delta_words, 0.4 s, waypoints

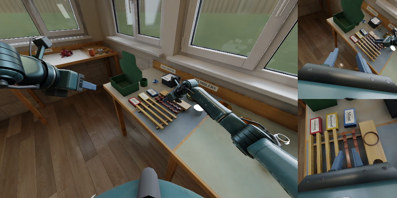R 115 450 550, -40 79 46, 75 0 66, 28. L -230 209 330, 13 67 73, 98 0 -18, 56. Base. Head 0 39. Camera 1317, 0 63 78, 100 0 0

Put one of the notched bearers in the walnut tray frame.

R left 4 down 40 near 4 cw 1 B500500500 E500500
